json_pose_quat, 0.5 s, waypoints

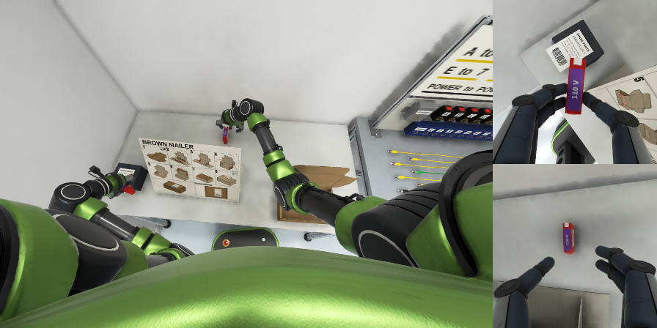R 650 30 924, 29 12 -95, -10 -98 -15, 61, tips 0 -39 146, 12 39 147, -12 39 147. L 367 462 973, 29 24 -93, 64 -77 0, 17, tips 0 17 144, 12 -17 146, -12 -17 146. Base. Camera 94 -4 1678, 42 -4 -91, -8 -100 0
{"right": {"position": [0.650, 0.030, 0.924], "rotation": [0.068, -0.986, 0.061, -0.141], "gripper": 0.061, "thumb": [0.000, -0.039, 0.146], "index": [0.012, 0.039, 0.147], "middle": [-0.012, 0.039, 0.147]}, "left": {"position": [0.367, 0.462, 0.973], "rotation": [0.065, -0.924, -0.332, -0.179], "gripper": 0.017, "thumb": [0.000, 0.017, 0.144], "index": [0.012, -0.017, 0.146], "middle": [-0.012, -0.017, 0.146]}, "base": [0.000, 0.000, 0.000]}

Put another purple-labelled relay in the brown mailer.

{"right": {"position": [0.671, 0.065, 0.886], "rotation": [0.091, -0.984, 0.066, -0.139], "thumb": [0.000, -0.040, 0.146]}, "left": {"gripper": 0.002, "thumb": [0.000, 0.003, 0.139], "index": [0.012, -0.004, 0.141], "middle": [-0.012, -0.004, 0.141]}}
